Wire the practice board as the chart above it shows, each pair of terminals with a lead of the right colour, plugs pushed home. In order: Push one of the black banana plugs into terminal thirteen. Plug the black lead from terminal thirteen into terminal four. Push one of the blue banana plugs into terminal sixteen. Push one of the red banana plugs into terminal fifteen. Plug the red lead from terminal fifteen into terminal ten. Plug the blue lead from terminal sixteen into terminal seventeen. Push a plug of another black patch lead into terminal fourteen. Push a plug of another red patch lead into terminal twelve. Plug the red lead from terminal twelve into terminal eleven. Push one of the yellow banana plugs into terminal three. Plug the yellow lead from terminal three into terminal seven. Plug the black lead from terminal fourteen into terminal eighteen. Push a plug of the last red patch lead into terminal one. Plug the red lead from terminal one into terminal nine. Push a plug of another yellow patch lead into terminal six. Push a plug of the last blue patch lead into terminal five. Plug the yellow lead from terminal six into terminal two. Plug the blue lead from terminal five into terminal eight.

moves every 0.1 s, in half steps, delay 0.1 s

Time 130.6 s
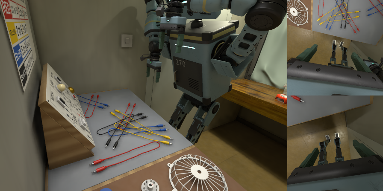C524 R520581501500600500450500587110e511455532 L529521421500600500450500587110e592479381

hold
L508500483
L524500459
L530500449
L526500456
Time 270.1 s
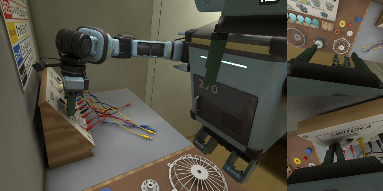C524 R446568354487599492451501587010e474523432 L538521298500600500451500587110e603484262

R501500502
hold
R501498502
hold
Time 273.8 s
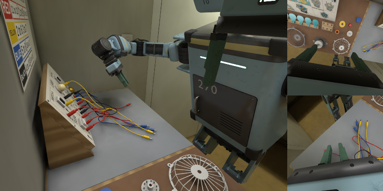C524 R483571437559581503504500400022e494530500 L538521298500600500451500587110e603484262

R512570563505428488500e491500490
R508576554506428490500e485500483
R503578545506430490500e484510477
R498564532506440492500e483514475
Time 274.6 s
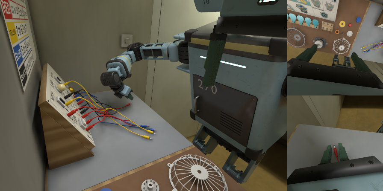C524 R486598455541571558581500442022e489534493 L538521298500600500451500587110e603484262

R500504500500500500500e497494497
hold
hold
hold
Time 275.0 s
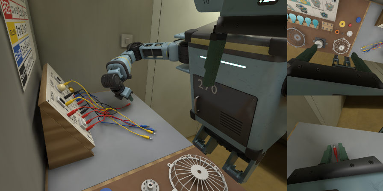C524 R486600456540571558582500443022e489533492 L538521298500600500451500587110e603484262

hold
hold
R490516494500494500500
R483532492500488500500e483500474
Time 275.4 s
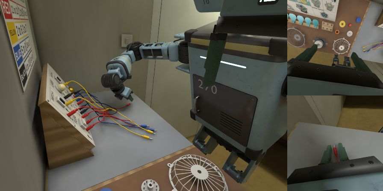C524 R486600455540571558582500443022e489533492 L538521298500600500451500587110e603484262

R488538495
R493532498
R500524500
R500514500
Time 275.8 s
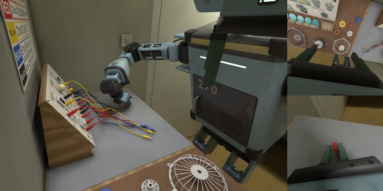C524 R484608454537570560585500447022e486535488 L538521298500600500451500587110e603484262

hold
R500504500
R500504500500500500478
hold
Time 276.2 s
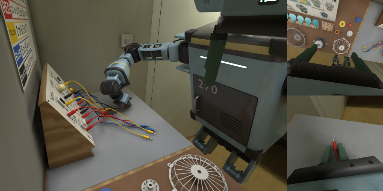C524 R484608454538570560585500447022e486535487 L538521298500600500451500587110e603484262

hold
hold
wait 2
R499492502
R499478502
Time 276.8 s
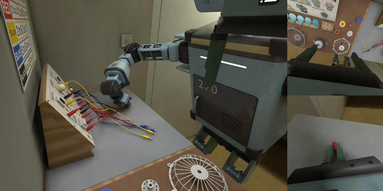C524 R484608454538570560585500447011e486535487 L538521298500600500451500587110e603484262

R499452498e503476512
R500430494e500458508
R500418492e497446505
R499414488500502500500e496442501
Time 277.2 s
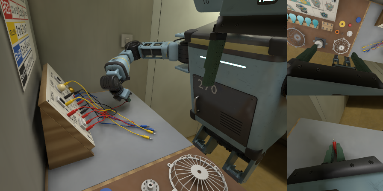C524 R484599454537571560585500448010e486530489 L538521298500600500450500587110e603484262

R499414482495514503500e505454511
R499414471487528507500e514466521
R501422465481544513500e523474531
R499424457476558519500
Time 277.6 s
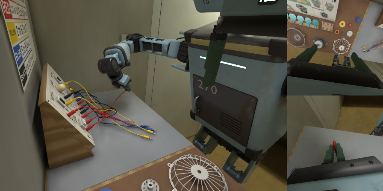C524 R483580450540575553579500439010e487520491 L538521298500600500451500587110e603484262

R497426447477566523500
R493432442481568523500
R492434436486566524500
R490438430490568523500
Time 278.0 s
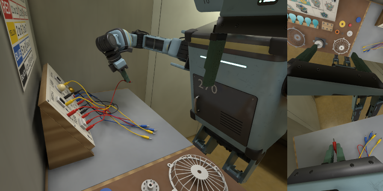C524 R483564439544588519543498410010e493516498 L538521298500600500451500587110e603484262

R487444425492570523500
R484452422495570520500e493470489
R485460417496570518500e485470475
R482466414498572517500e481476466
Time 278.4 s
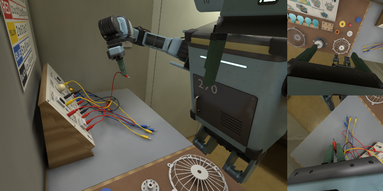C524 R480551422531595493493495400010e492511497 L538521298500600500451500587110e603484262

R481478412500572515500
R481486410501574510500
R481500412500574508500
R481508412500574506500
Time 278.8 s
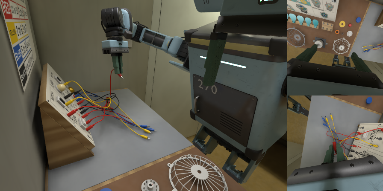C524 R476546403513597481442492419010e487506488 L538521298500600500451500587110e603484262

R482520414497574505500e476476438
R483530418497574505500e479476435
R482538424497574503500e479486435
R481548428495574503500e480496431
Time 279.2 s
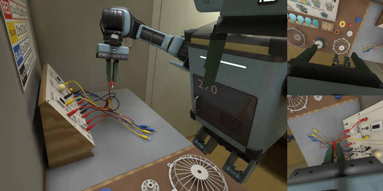C524 R472550384498597478408489461010e481501474 L538521298500600500451500587110e603484262

R481558435495574505500e482498430
R481562443495574505500e485498427
R484574455495574505500
R484578463497574505500
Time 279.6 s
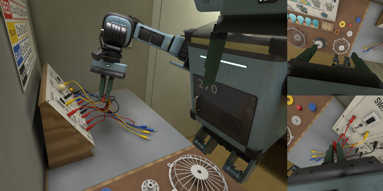C524 R468562370484597480402487516010e477500458 L538521298500600500451500587110e603484262

R485578473497574505500
R489582482499570504500
R492568492501560504500e497522443
R495550497501546504500e500518459
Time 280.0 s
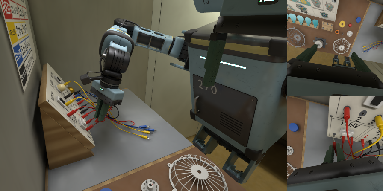C524 R466579363472596491425484564010e475506443 L538521298500600500451500587110e603484262

R496530499501526502500e500514475
R500522500500512500500
R500508500
hold
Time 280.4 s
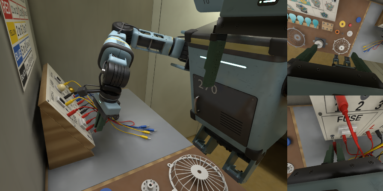C524 R465588363470595499442483580010e475509436 L538521298500600500451500587110e603484262

R500500500
hold
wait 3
R497502495501502502500
R493504489499504504500
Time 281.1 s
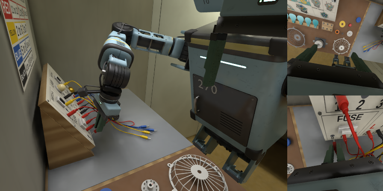C524 R465588363470595499442483580010e475509436 L538521298500600500451500587110e603484262

R489506490
R488506493501502502500
R488508493
R485510491
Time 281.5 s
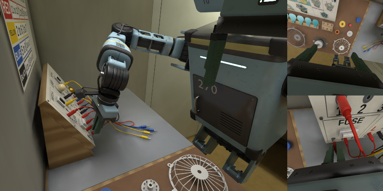C524 R463589361468595499445482581010e475510434 L538521298500600500451500587110e603484262

R481512490
R481514492
R484512494
hold
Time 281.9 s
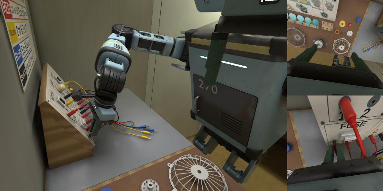C524 R461590359468595500445482581010e475512432 L539521298500600500451500587110e603484262

R496502501
R501498502
R501498504
hold
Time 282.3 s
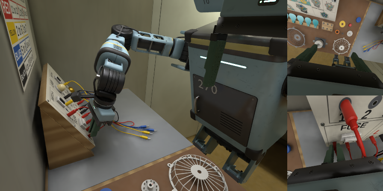C524 R461591359468595499444482581010e475512432 L538521298500600500451500587110e603484262

hold
R501498502500500500510
R501498502500500500507
R502496501
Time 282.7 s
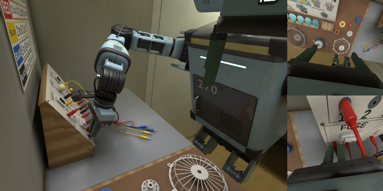C524 R461591359468595499444482581020e475512433 L538521298500600500451500587110e603484262

R504488501
R509472502500498500500
R518444506499486502500e504462522
R527420509495470503510e505450544
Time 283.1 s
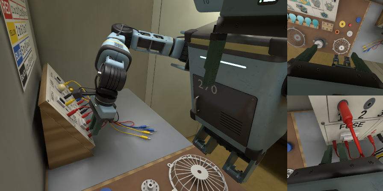C524 R462587360468595499444482581020e475510434 L538521298500600500451500587110e603484262

R538408513492450502508e506454569
R548408516490436501500e508464585
R556414525487432499500e512472600
R566422530485430500500e517482603
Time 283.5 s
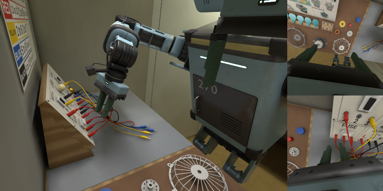C524 R470569362469593482420485558025e476500448 L538521298500600500451500587110e603484262

R579444541487430497500
R588466551486430495500
R587502556488430493500
R585538556489428490500
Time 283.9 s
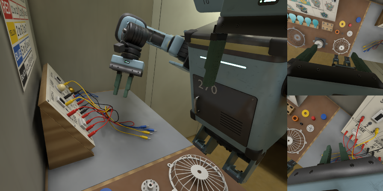C524 R486555371485590459401489511025e480500470 L538521298500600500451500587110e603484262

R575566551489428490500e522558569
R565582543491428488500
R553594536493428487500
R541600531493430487500
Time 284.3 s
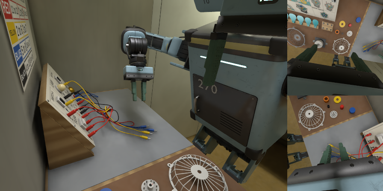C524 R502567383516586452409494459025e485512485 L538521298500600500451500587110e603484262

R531602525495430487500
R526602520496430486500e477546460
R516584514497442488500e478538454
R509560510498456492500e483530459
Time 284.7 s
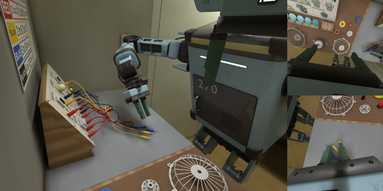C524 R510590388547581465441499419025e482524482 L538521298500600500451500587110e603484262

R504538507499474496500
R501524504500490500500
R500512500500496500500
hold
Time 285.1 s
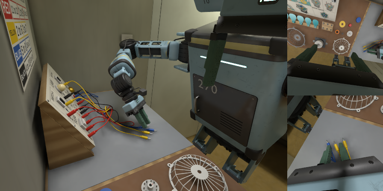C524 R511599390557579476460500408025e480529476 L538521298500600500451500587110e603484262

hold
R500500500
hold
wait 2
R499514496500500500496
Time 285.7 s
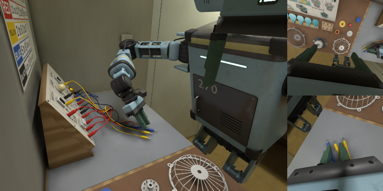C524 R511600390557579476461500408025e480530476 L538521298500600500451500587110e603484262

R497530495
R497536497
R498532499
R500524500
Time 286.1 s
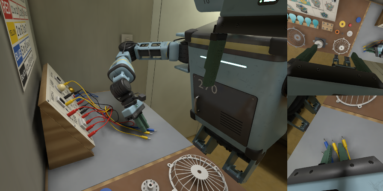C524 R511605389557579476461500408021e479532474 L538521298500600500451500587110e603484262

R500514500
R502508499
hold
hold
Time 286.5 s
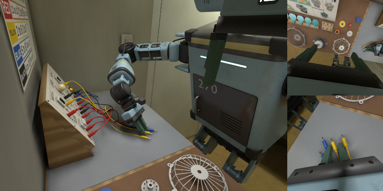C524 R511608389557579476461500408021e479534473 L538521298500600500451500587110e603484262

R500504500500500500479
hold
hold
hold
hold
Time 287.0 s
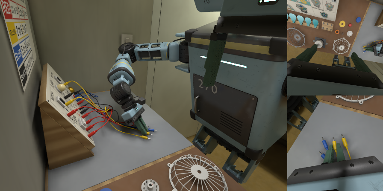C524 R511608389557578476461500408010e479534473 L538521298500600500451500587110e603484262

hold
R502490499
R499470498501504502500e500478506
R491438498501514504500e504460524
R480412503503528505500e513452542
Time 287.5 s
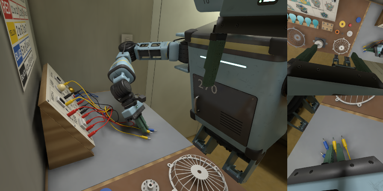C524 R510604389556579475459500409010e479532474 L538521298500600500451500587110e603484262

R469400506506544509500e523450556
R455398510509556510500e531448562
R441402513511562510500
R432408518511564510500
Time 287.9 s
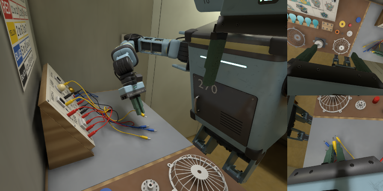C524 R502582390538584462429500429010e484521486 L538521298500600500451500587110e603484262

R423416522512564507500
R413422525514564507500
R406432529516564504500
R400438530516564504500e508470506
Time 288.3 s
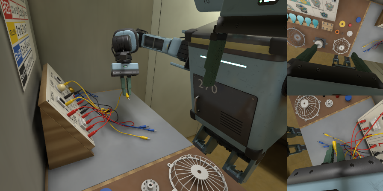C524 R484564395513590458404500470010e490514495 L538521298500600500451500587110e603484262

R397446531515564502500
R393454532515564500500
R389466535516564498500
R389476533515564496500
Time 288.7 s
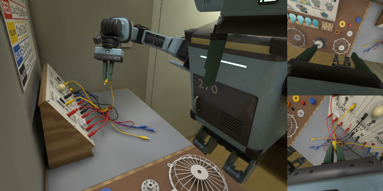C524 R461552403495594466402501519010e491509494 L538521298500600500451500587110e603484262

R386490532515564494500e478476462
R388506529515564494500e475478453
R390528523513564493500e471488444
R401548516512562491500
